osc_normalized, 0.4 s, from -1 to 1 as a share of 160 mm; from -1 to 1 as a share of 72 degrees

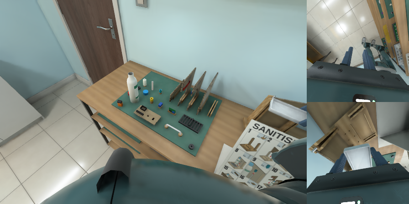R 276 -635 227, 14 12 -98, -63 77 1, 74. L 308 350 415, 0 0 -100, 0 -100 0, 31. Base. Head -12 48. Camera 106 -16 634, 65 -14 -74, -21 -98 0

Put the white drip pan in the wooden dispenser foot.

[-0.315, -0.119, -0.424, -0.002, -0.002, 0.036, -0.27, 0.000, 0.000, 0.000, 0.000, 0.000, 0.000, 0.44, 0.000, 0.000, 0.000, 0.000, 0.000]
